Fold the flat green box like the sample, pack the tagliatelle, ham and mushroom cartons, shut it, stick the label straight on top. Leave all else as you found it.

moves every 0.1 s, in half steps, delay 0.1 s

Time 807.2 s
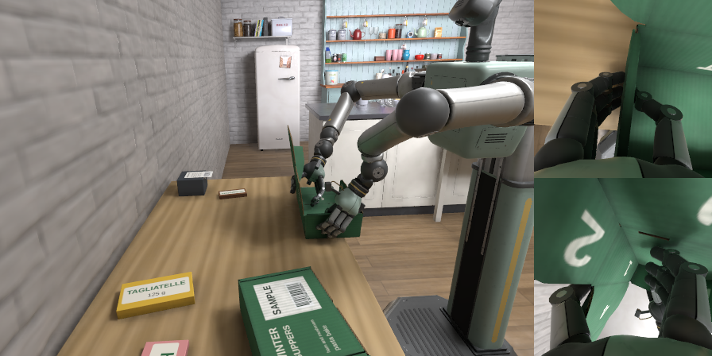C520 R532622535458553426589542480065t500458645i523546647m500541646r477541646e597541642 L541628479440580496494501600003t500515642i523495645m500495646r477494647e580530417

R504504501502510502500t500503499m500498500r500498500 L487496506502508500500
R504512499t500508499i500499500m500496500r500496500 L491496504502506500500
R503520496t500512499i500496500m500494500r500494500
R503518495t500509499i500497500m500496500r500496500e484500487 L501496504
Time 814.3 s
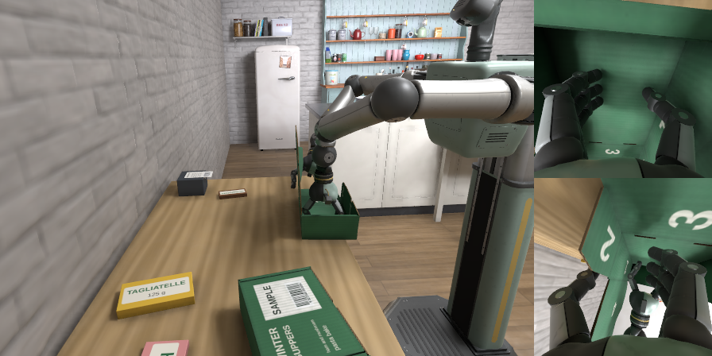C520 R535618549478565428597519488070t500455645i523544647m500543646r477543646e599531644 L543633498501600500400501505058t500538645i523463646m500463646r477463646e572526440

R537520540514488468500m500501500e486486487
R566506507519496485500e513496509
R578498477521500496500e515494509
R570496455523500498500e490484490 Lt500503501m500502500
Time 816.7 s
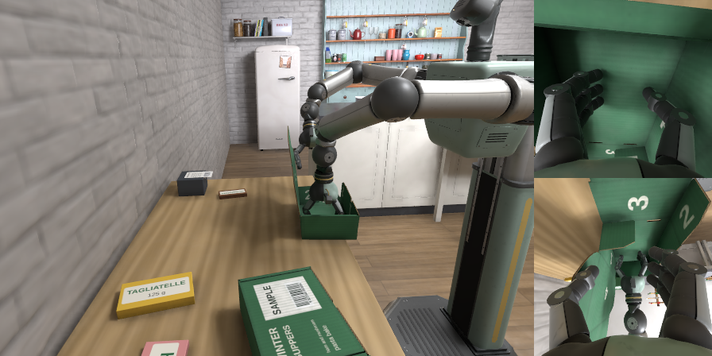C520 R539599554498579438600500496072t500454645i523544647m500544646r477544646e601519644 L543633498501600499400501505058t500539645i523463647m500463647r477463646e572526440

R626534525
R630538522502500500500e584526549
R619544516504500499500
R606546509504500499500 Lr500500501
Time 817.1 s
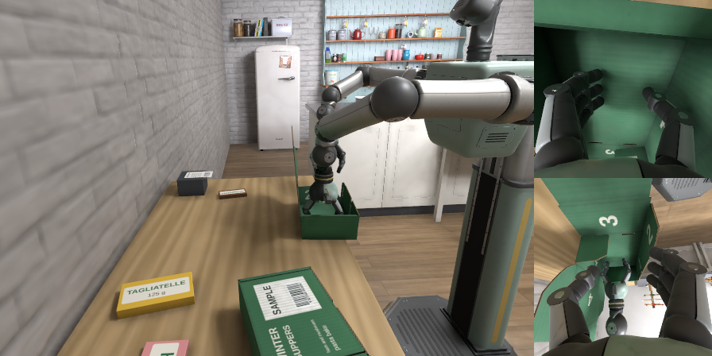C520 R567607560497579439600500495072t500454645i523544647m500544646r477544646e619526655 L543633498500600499400500505058t500539645i523463647m500463646r477464646e572526440

R609538505498498500500
R608524501490498500500
R578526485486506499500
R538536461488514500500
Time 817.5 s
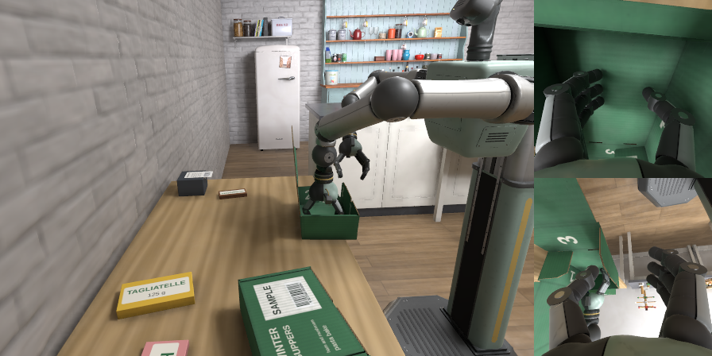C520 R589614559496576435600500493072t500454645i523544647m500544646r477544646e637533660 L543633498500600499400500505058t500539645i523464647m500463647r477464647e572526440

R512542449490516498500 Lt500503500r500499500
R506544448490516498500e465518491
R505530466492512498500 Li500497500
R503510486 Lr500499500
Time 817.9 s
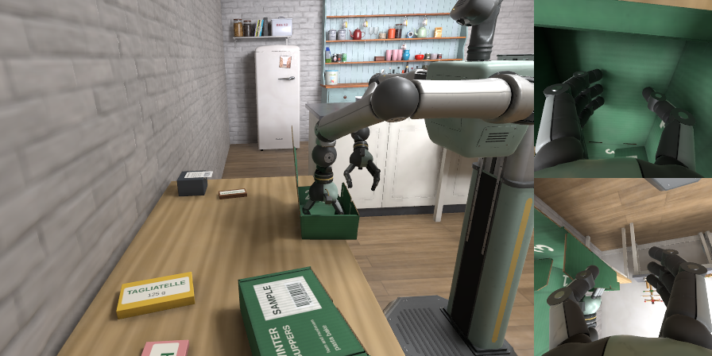C520 R591622550490572431599498483072t500454645i523544647m500544646r477544646e631536659 L543633498501600500400501505058t500538645i523463647m500463647r477464646e572526440

hold
Li500498501
Lm500502501
Lr500498501
hold
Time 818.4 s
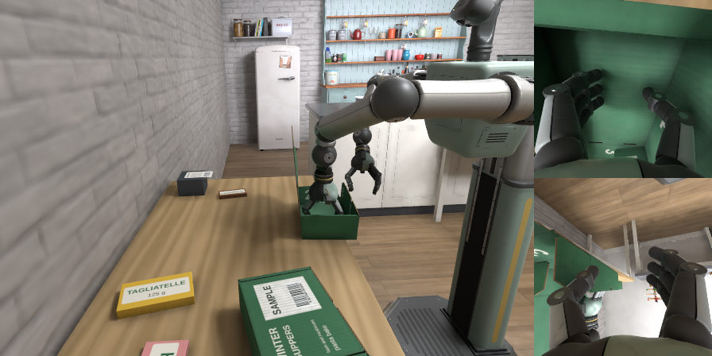C520 R591622549489571430598498482072t500454645i523544647m500544646r477544646e631536659 L543633498501600500400501505058t500538645i523463646m500463646r477464646e572526440

R496500499
hold
Lt500504501
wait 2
R469500504505512503500t500502500i500498500m500497500r500497500
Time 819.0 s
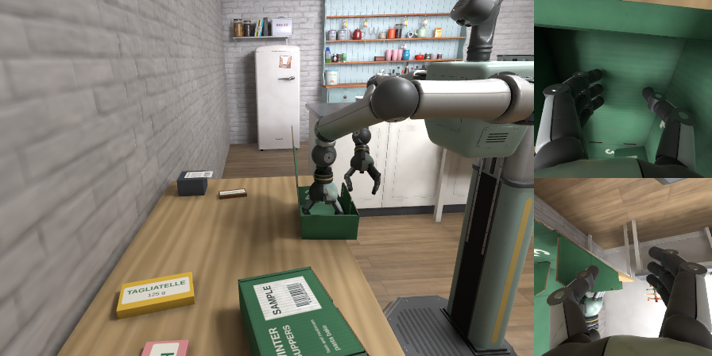C520 R590622550489571430598498482072t500454645i523544647m500544646r477544646e630536659 L543633498501600500400501505058t500538645i523463647m500463647r477464647e572526440

R438500506511526504500t500505500i500495500m500495500r500495500 Lm500503501r500497501
R426500491516528503500m500495500r500495500
R428498473517526505500t500505500i500495500m500495500r500495500
R437496457519518506500t500505500i500495500m500495500r500495500 Lt500504500
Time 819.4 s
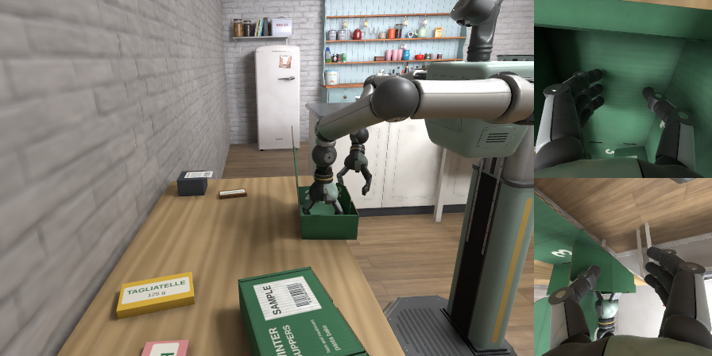C520 R575623548474577442593504464061t500461645i523540647m500539646r477539646e618536655 L543633498501600500400501505058t500539645i523463647m500463647r477464647e572526440

R451494448520510502500t500505500i500495500m500495500r500495500
R470494445519502498500t500505500i500495500m500495500r500495500
R484496448520498494500t500505500i500495500m500495500r500495500 Lr500496500
R493496454520496494500t500505500i500495500m500495500r500495500 Lm500503500
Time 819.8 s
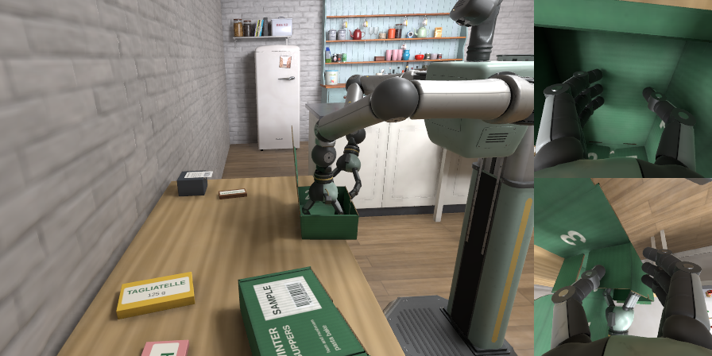C520 R568622539473584453592508461052t500465645i523535647m500534646r477534646e594533640 L543633498501600500400501505058t500539645i523463647m500463647r477464647e572526440

R498496459517494495500t500499500i500494500m500495500r500495500
R504498468511492496500t500499500i500494500m500495500r500495500
R507500475507492497500i500494500m500495500r500500501e469486461
R506500481502490498500i500494500m500495500r500501500
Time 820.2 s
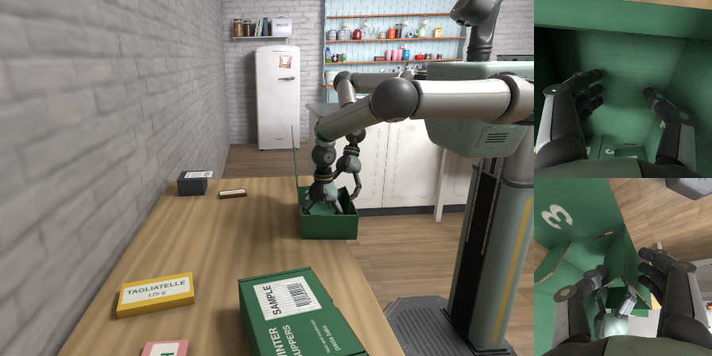C520 R568622531478590462594509467045t500466645i523528647m500528646r477529647e583529628 L543633498501600500400501505059t500539645i523463647m500463647r477462647e572526440

R505500485502490498500i500494500m500495500r500502500
R506500489502490498500i500494500m500495500 Lr500499500
R504500489500492500500i500494500m500495500 Lt500503501r500499501
R504500489500492500500i500494500m500495500
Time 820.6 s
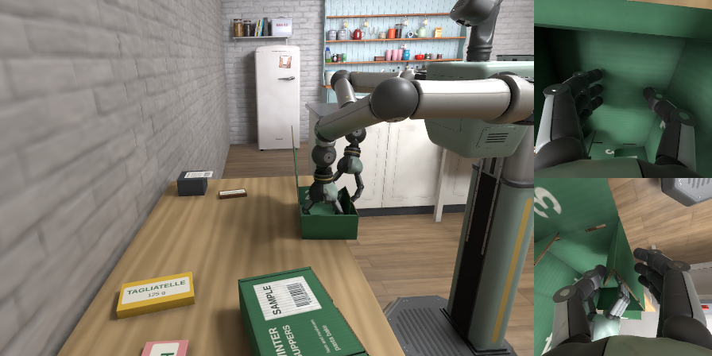C520 R569622529481590461596508474040t500466645i523522647m500523646r477531647e581528625 L543633498501600500400501505059t500539645i523463647m500463647r477462646e572526440

R506500489500492500500i500494500m500495500
R506500491500494500500i500494500m500495500
R505500493500496500500i500494500m500495500 Lt500502500
R505500495500494500500i500494500m500495500
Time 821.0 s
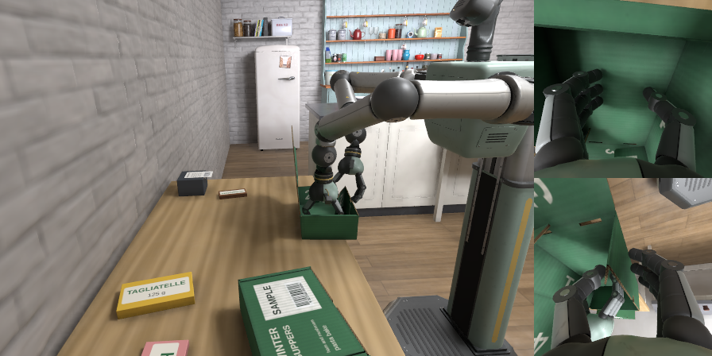C520 R571622527483590460597509479033t500466645i523514647m500517647r477531647e580528624 L543633498501600500400501505059t500539645i523463647m500463647r477462647e572526440

R503500495m500495500 Lr500500501
R503500496500498500500m500495500
Rt500506499i500496498m500498499r500496499
Rt500519495i500491496m500493497r500490498
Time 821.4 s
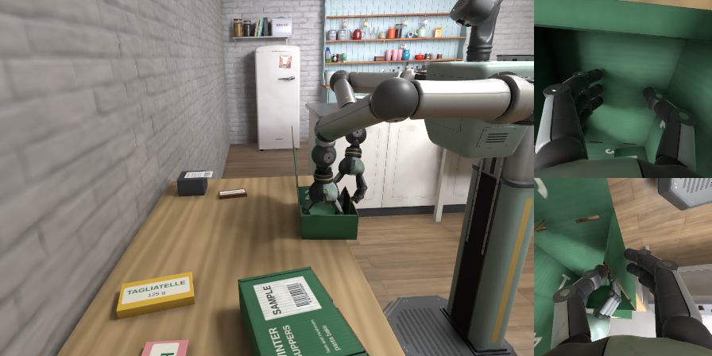C520 R571622526484590460598509481028t500466645i523510647m500512646r477530647e580529624 L543633498501600500400501505059t500539645i523463647m500463647r477462647e572526440

Rt500531489i500485493m500488494r500484496 Lr500501500
Rt500530488i500486493m500487494r500484496
Rt500524490i500484493m500485494r500485496 Lt500501501
Ri500482493m500484494r500490498 Li500497501
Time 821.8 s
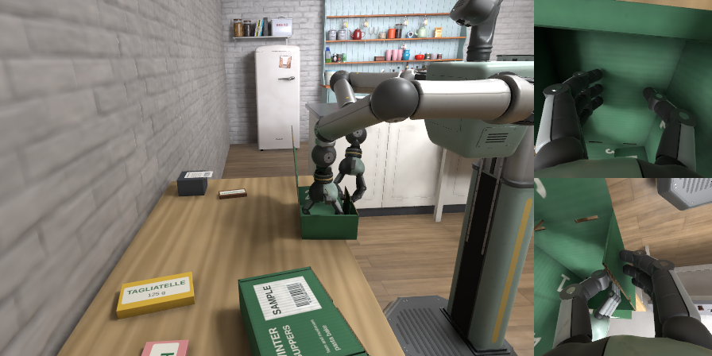C520 R571623526484590460598508481006t500483641i523504644m500507644r477515643e580529624 L543633498501600500400501505059t500539645i523463647m500463647r477462647e572526440

R502498500i500481492m500483494
R500498500t500521490i500480490m500482492r500495499
Rt500523490i500479490m500482492 Lr500502500
Rm500482491
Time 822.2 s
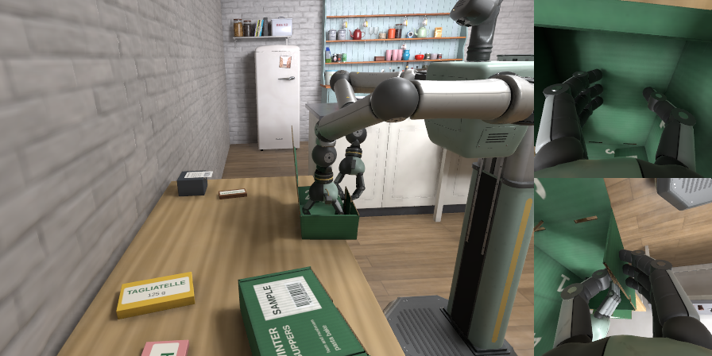C520 R571622526485590460598508481005t500482642i523502646m500505645r477509642e580528624 L543633498500600500400500505059t500539645i523463647m500463647r477462647e572526440

hold
R500492500t500512495i500490495m500491496r500498499 L503514496
R502474498t500500499i500500499m500500499r500500499 L503512496
R505458497t500500499i500501499m500501500r500501500 L503510496
R509450496t500500499i500501499 Lt500501500r500503500
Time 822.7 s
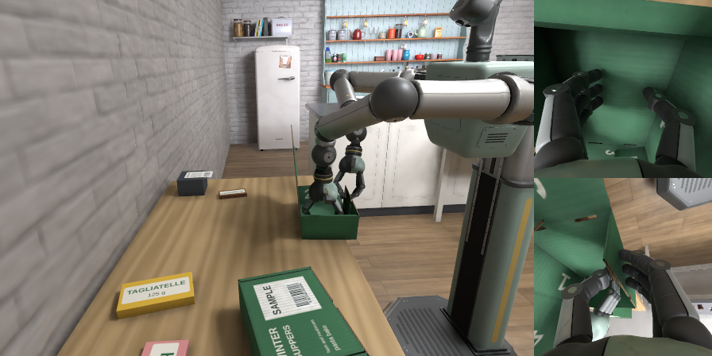C520 R572618526485590460598508481009t500480643i523504646m500507646r477510642e581526624 L543633498500600500400500504058t500539645i523462647m500463647r477463647e572526440

R510460520t500500499m500501499r500501500 Lt500501500i500498500r500501500
R509470565t500499500i500501500m500501500r500502501e555478564
R509482598495504495500t500493502i500509501m500509501r500509503e594488600 Lr500499500
R508492606483512484500t500488502i500517501m500517501r500514503e628516615
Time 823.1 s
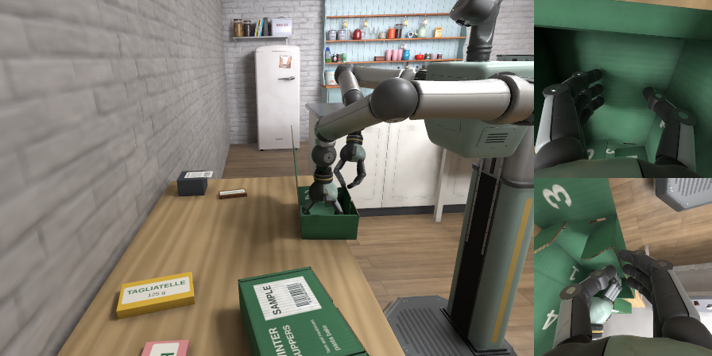C520 R573611538485590459598507479012t500479642i523505646m500509645r477512643e592521637 L543633498500600500400500505058t500539645i523463646m500463647r477464647e572526440

R508500606472520476500t500484502i500522501m500521501r500517503e654538616
R506504603463524470500t500484502i500521501m500519501r500517502
R506510603462526468500t500484501i500519500m500516500r500516501 Lr500498500
R505518597465526471500t500485501i500516500m500514500r500514501 Lm500502500
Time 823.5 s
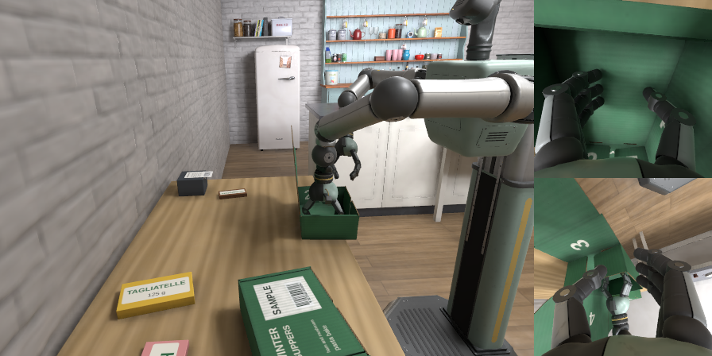C520 R575611560494579439591480465050t500463645i523529647m500531647r477532646e626530658 L543633498500600500400500505058t500539645i523463646m500463646r477464646e572526440

R505524587470522476500t500486500i500514500m500513500r500513500 L503510496t500500499
R505534576477516481500t500486500i500513500m500512500r500513500 Li500498501
R503540568484512487500t500491500i500510500m500509500r500509500
R504542564486510487500t500495500r500504500 Lt500499500
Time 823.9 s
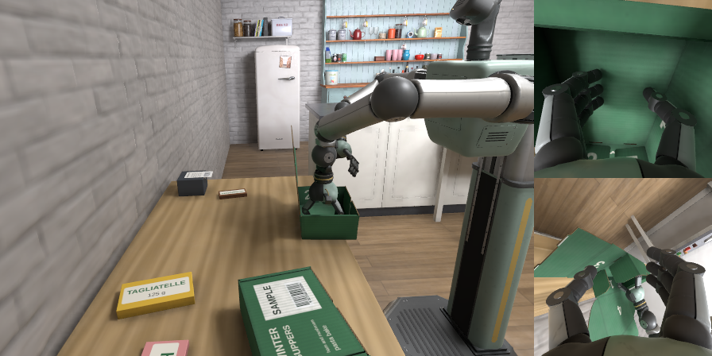C520 R575618578496567426582459459079t500448645i523545647m500545647r477547647e640534661 L543633498501600500400501505058t500539644i523463646m500463646r477463646e572526440

R504544554488508489500t500499500 Lr500498501
R505554538491506492500t500501500
R506556513495504495500t500502500 Lt500499501m500501501
R506548489t500503500
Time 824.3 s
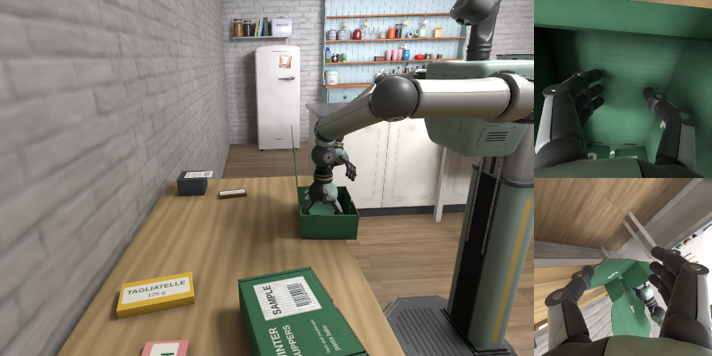C520 R576631586497561421576451459082t500448645i523548647m500547647r477547647e638535660 L543633498501600500400501505058t500539645i523462647m500463647r477463647e572526440

R502532468t500503500
R503514454 Li500499501
R505490452501498504500
R509464463502494511500
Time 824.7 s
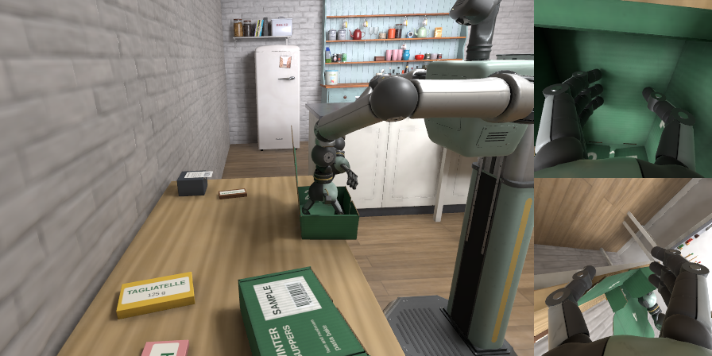C520 R577633578496561421577452459080t500450645i523548647m500547647r477547647e633536659 L543633498501600500400501505058t500538645i523462647m500463647r477463647e572526440

R512450480502484523500
R512456490500466543500t500501500 Lm500502500
R511468494501454557500 Li500500501r500499500
R509474494500450563500t500502500
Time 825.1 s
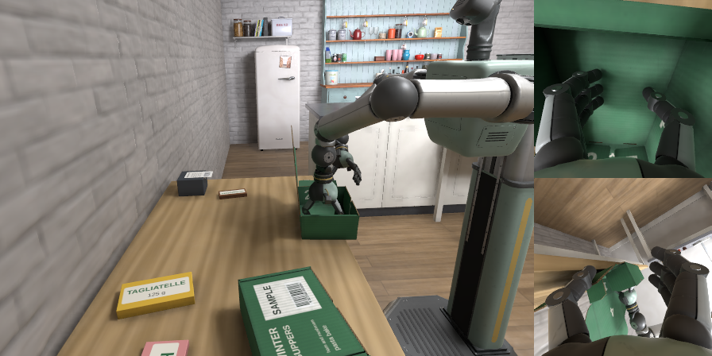C520 R579624576496561421595478478080t500450645i523548647m500547647r477547647e640535661 L543633498501600500400501505058t500539645i523462647m500463647r477463647e572526440

R504478493499452565500
R496482489497452567500t500502499 Li500500501m500501500
R489486486495452566500 Li500500501
R481490484495454566500 Li500499500
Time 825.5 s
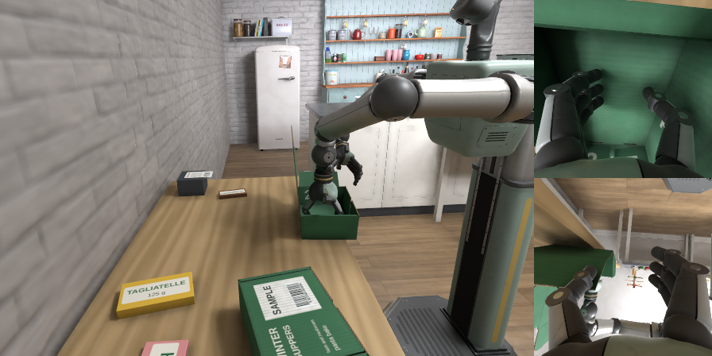C520 R578620573495555417593533517078t500452645i523548647m500547647r477547647e640535661 L543633498501600499400501505058t500539645i523463647m500463647r477463647e572526440

R475492481495456568500 Li500500499
R467494479494458570500 Li500501500
R460496478494458570500 Li500501500m500501500
R455498481494460570500t500498501 Lt500500499
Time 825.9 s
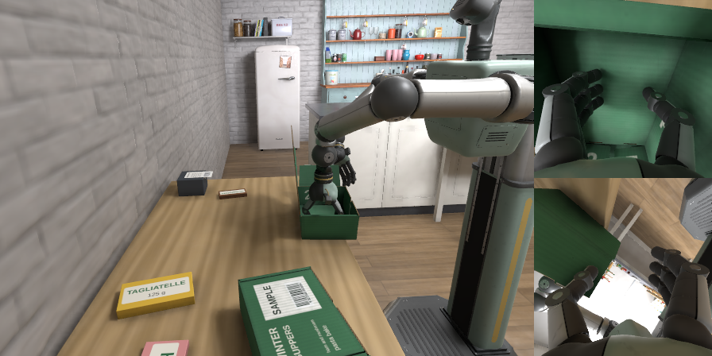C520 R571619570495549413560571537077t500453644i523548647m500547647r477547647e633536659 L543633498500600500400500505058t500539645i523462646m500463646r477463646e572526440

R451500482496460571500t500497501
R446500483498462571500e444500483
R454500485499470559500t500497500
R475498491500484533500 Lt500499500
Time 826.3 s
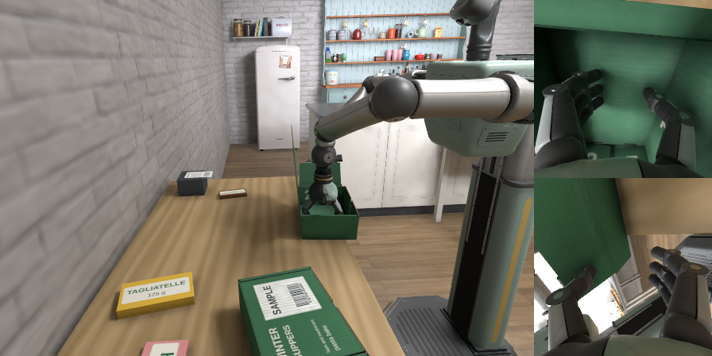C520 R560619566496544410504590544078t500451645i523548647m500547647r477547647e622537656 L543633498501600500400501505058t500539644i523463646m500463646r477463646e572526440

hold
Rt500498500 Lt500499501i500501501
R502498498
Lr500499501
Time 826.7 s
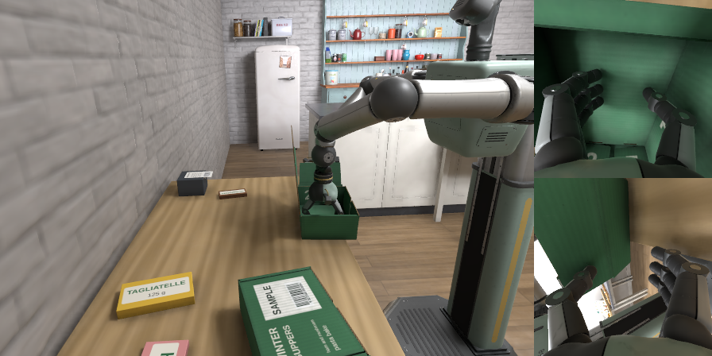C520 R559619566496544410502590544079t500451645i523548647m500547647r477547647e621537656 L543633498501600500400501505058t500539645i523462647m500463646r477463647e572526440

hold
Rt500498500
R501498496
hold
Rt500498500
hold
R501500496t500499500m500499500r500499500 Lm500500501
R497506473t500504500i500496500m500496500r500496500 Li500502501
R492514445t500505500m500495500r500495500
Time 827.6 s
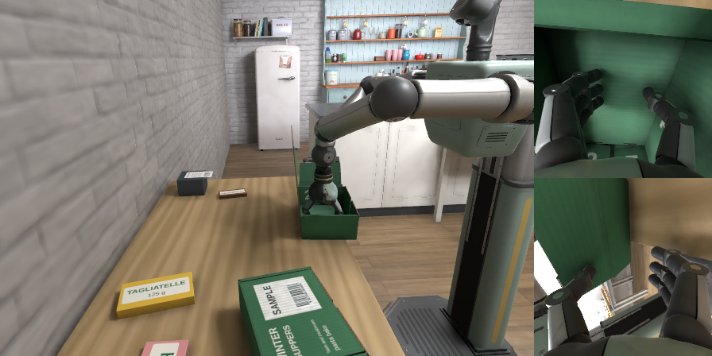C520 R559619565495544410502590544079t500450645i523548647m500547647r477547647e620537655 L543633498501600500400501505058t500539645i523463647m500463647r477463647e572526440

R492508429505500503500i500496500m500495500
R492494427513500505500t500503500i500495500m500495500r500495500
R493484433519500508500t500502500i500495500m500495500r500495500 Li500502500
R491480441523502509500t500504500i500495500m500495500r500495500 Lr500499500
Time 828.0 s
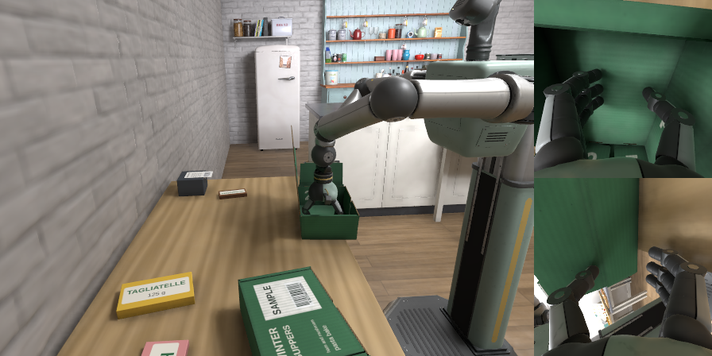C520 R557620549494551414499586551066t500457645i523542647m500540647r477541647e612538652 L543633498501600500400501505058t500539645i523463647m500463647r477463647e572526440

R490478447525502509500t500505500i500495500m500495500r500495500e465478483
R490478449529502510500t500505501i500495500m500495500r500495500e454472477 Lm500499500
R489486461532504513500i500495500m500495500r500495500
R488498477535506517500t500505500i500495500m500495500r500495500
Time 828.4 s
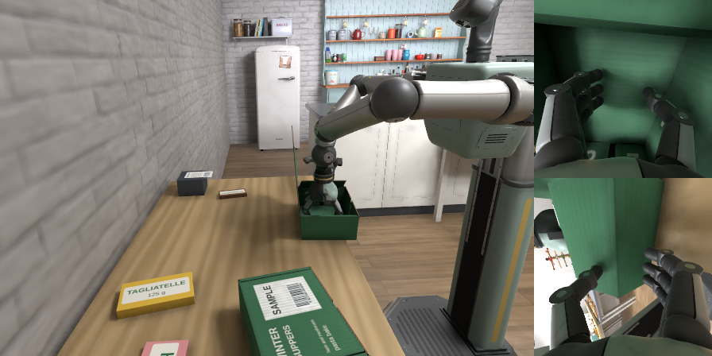C520 R555616541489564424494576564056t500462645i523537647m500536647r477536647e605533648 L543633498501600500400501505057t500538645i523464647m500463647r477462647e572526440

R488508487537508520500t500505500i500495500m500495500r500495500 Li500500501
R487512493537508522500t500505500i500495500m500495500r500495500 Li500499500m500499500
R485518495538510522500t500501500i500494500m500495500r500495500
R482520496540514522500t500499500i500494500m500495500r500494500
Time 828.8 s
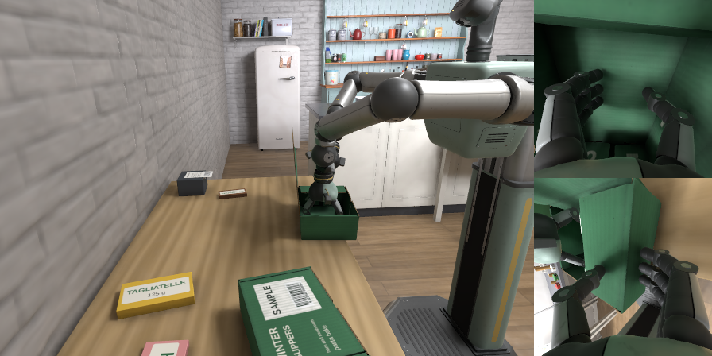C520 R552618539475579444488555582048t500465645i523531647m500530647r477531647e596529641 L543633498500600500400500505057t500538645i523464647m500463647r477462647e572526440

R480524496543516521500t500499500i500494500m500495500r500494500 Lt500500499
R479526494545518521500i500494500m500495500r500494500 Lr500501500
R478526496541520518500i500494500m500495500r500494500e410476378
R480522498538518516500t500501500i500494500m500495500r500494500e420480370 Lt500501500
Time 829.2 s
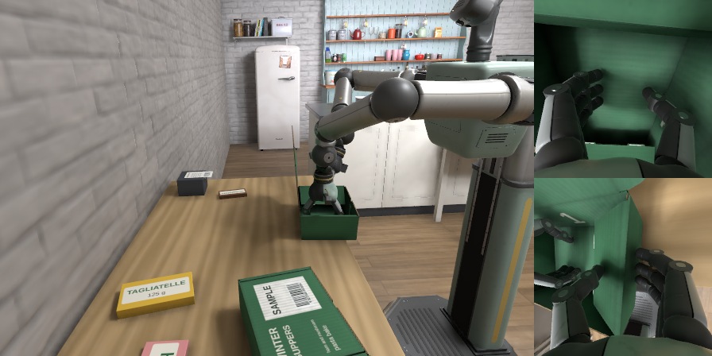C520 R547624539455586477494523597044t500462645i523524647m500524647r477523647e579524622 L543633498501600500400501505057t500538644i523464646m500463646r477462646e572526440

R484520501536518511500i500494500m500495500r500494500
R486518499533518511500i500494500m500495500r500494500 Li500498501
R490510500517514507500t500501500i500494500m500495500r500494500
R495502503501506504500i500497500m500495500r500499500
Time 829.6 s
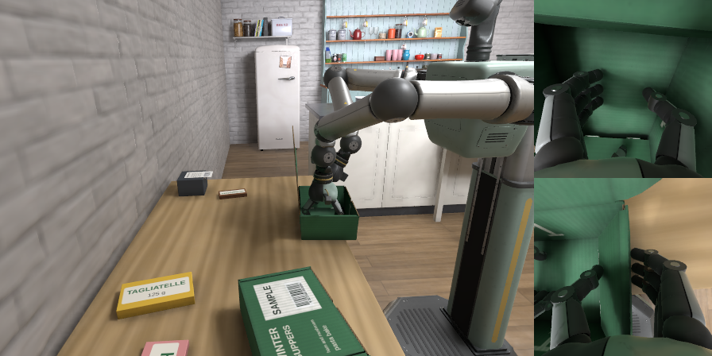C520 R544627539447585500504502600039t500462645i523518647m500519647r477518647e568523599 L543633498501600500400501505057t500539644i523464646m500463646r477462646e572526440

R498500508493502503500t500505500i500497499m500498500r500497499 Lt500501501
R498500508491500502500t500519496i500492496m500493497r500491496 Lm500498501r500501501
R499502506489500502500t500532491i500486494m500487494r500485494 Li500497501
R501500506489500504500t500534488i500484493m500485493r500483493
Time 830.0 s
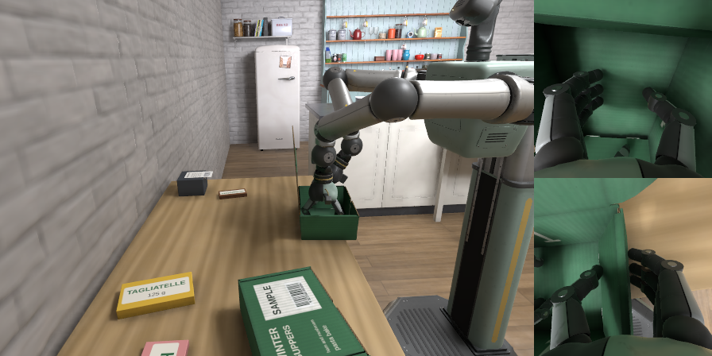C520 R543628541445584496505508600024t500472643i523512645m500513645r477513645e570525604 L543633498500600500400501505057t500538645i523464646m500463646r477462647e572526440

R501498504489500504500t500524490m500487494r500484493 Li500497501
R501498504489500502500t500524490i500483494m500483494r500480493
hold
Rt500525490 Li500497501r500502500
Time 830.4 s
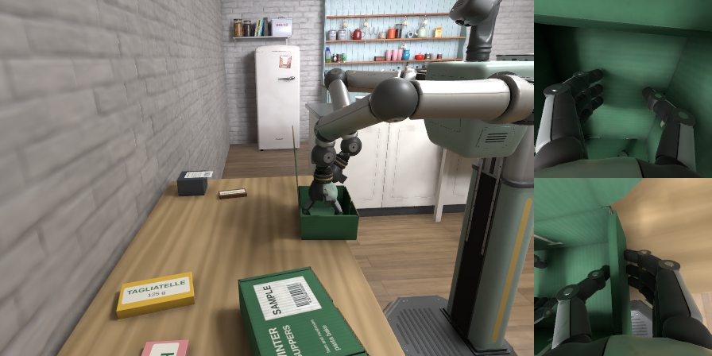C520 R543628542444582490504514599014t500476643i523506644m500508644r477509645e573526611 L543633498501600500400501505057t500538645i523464647m500463647r477462647e572526440

R501496496498500502500t500525490r500482493
Rt500525489i500486494m500486494r500481492
Li500496501
Rt500521491i500486494m500485494r500481492 Lt500502500
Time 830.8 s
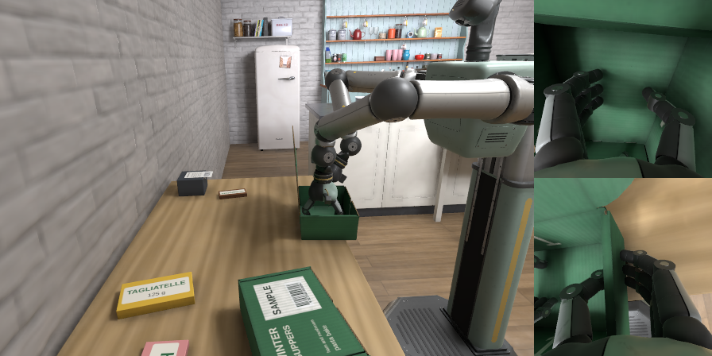C520 R543628542444582490504515599004t500483641i523503644m500505644r477506645e573526612 L543633498501600500400501505057t500538645i523464647m500463647r477462647e572526440

Rt500519492i500487495m500486495r500484494
R502498492501502506500t500514494i500490496m500489496r500487495 Lr500503500
R502502490506502513500t500511496i500492497m500491497r500488496
R504506491509502518500t500508497i500494497m500493497r500489496
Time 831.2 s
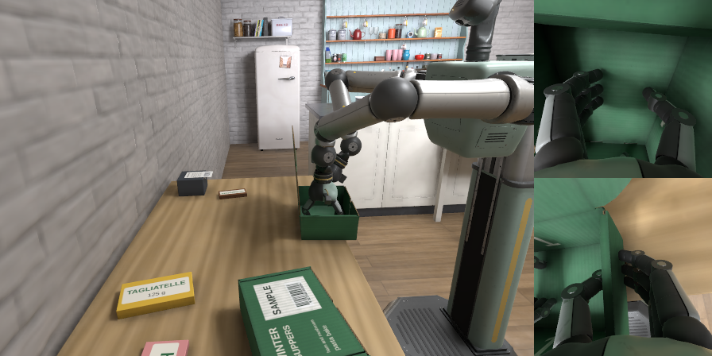C520 R543628542440580493505512599005t500482642i523502645m500504645r477505645e572527608 L543633498501600499400501505058t500539645i523464647m500463647r477463647e572526440

R504510491511502518500t500507498m500494497r500490497
R504512491511502518500t500506498i500494497 Li500495501
R504514491511502516500t500505499m500495498r500491497
R504518491511502516500t500506498i500496498m500497499r500494498e481532413 Lm500497501
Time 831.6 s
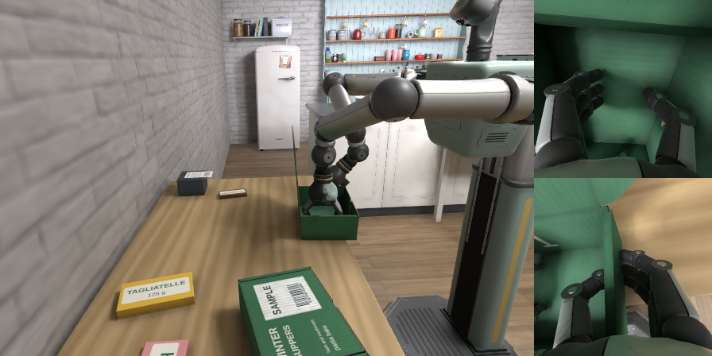C520 R543628542431572500504505600005t500481643i523503645m500504645r477504645e567531596 L543633498501600499400501505058t500539645i523464647m500463647r477463647e572526440

R504520489511502518500e478520384
R502522488507504518500t500506498i500496498r500495498e484520387 Lt500501501m500498500r500501500
Rt500505498m500497499 Lr500499500
Li500497500m500499500
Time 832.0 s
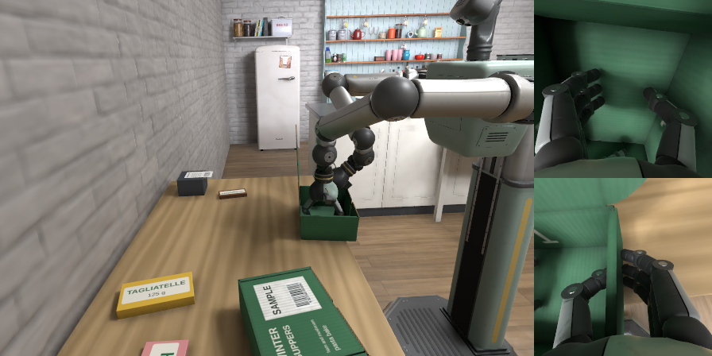C520 R545628541427569500503503600006t500481643i523505646m500505645r477504645e565529586 L543632498500600499400500505061t500540645i523459647m500461647r477465647e572526440

R491522502508504512500 Lt500494500i500503500m500503500r500501500
R491520502t500506498 L504510499t500490499i500505500m500505500r500503500
R489514502507506504500t500516493i500489495m500491496r500490495e493510462 L511486498t500493499i500504500m500503500r500502500
R489506502507506493500t500523488i500485492m500487494r500486493e501486486 L517456497t500501500i500501500m500499500r500496500
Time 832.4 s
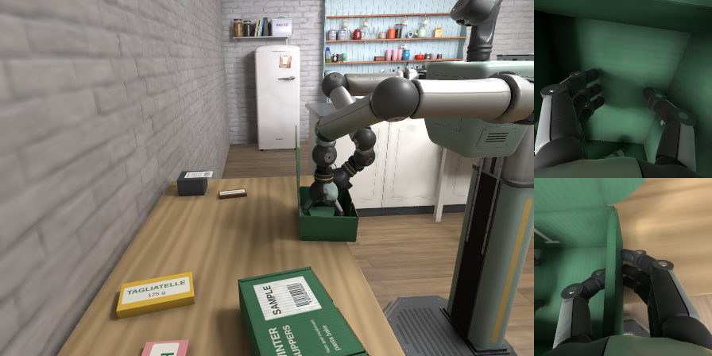C520 R545628541428570500502503600006t500481643i523505646m500504645r477504645e566528586 L543632498500600499400500505057t500537645i523460647m500462647r477465647e572525439

R491496504506506489500t500524488m500488494e503478505 L519426496t500510500i500495500m500493500r500491500
R498490502503504484500t500526487i500484493m500487494r500486494 L524412494t500512501i500494500m500493500r500490500
R500490500500502488500i500484493 L526406493t500508500e518426483
R500494500r500485493 L525404487r500497500e522422482
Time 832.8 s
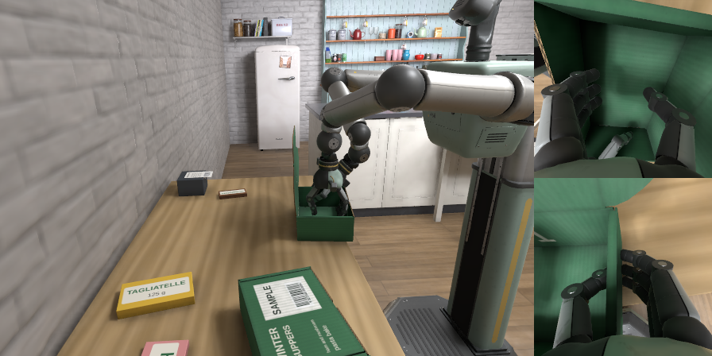C520 R543628541436577504506500600004t500482642i523504645m500503645r477502645e566523590 L547617497500600500400500505068t500543645i523457647m500458647r477458647e575513434

R478496500500498500500t500523489i500486493m500488494r500487493 L525430448500496502500e531448447
R447498498 L522468400501490506500t500501500m500499500e543478405
R429498496500496500500t500519492i500489495m500491496r500489494 L521488374502488509500
R425496495 L520490369502488511500
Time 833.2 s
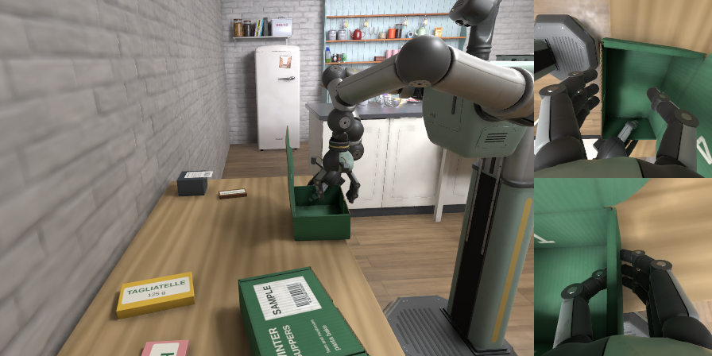C520 R533627540437578502504500600004t500481643i523503646m500503645r477502646e568522595 L552604478495600501400495499071t500546645i523456647m500456647r477456647e585505415

R429496498500498500500t500522490i500487494m500489495r500487493e504508521 L521490372500490510500
R431496500500496500500 L523490374500490510500
R431498500 L521490376500488510500
R429498500500498500500t500519492i500489495m500491496r500489495 L521490374500488510500e601522412
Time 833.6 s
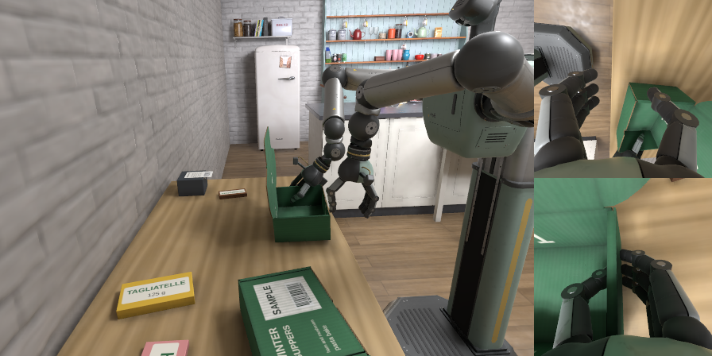C520 R516627540437578501501500600004t500481643i523503646m500503645r477502646e568522598 L556602450487599501401487490072t500546645i523456647m500456647r477456647e605508391

R431498499500498500500 L521490374500488510500e610526420
R431498499500496500500r500489494 L521490372500488510500e614540429
R431498499t500518493i500490496m500492496e497522495 L521490374500488512500e616550441
R429498500500496502500e497532495 L518488377500488510500e607548456
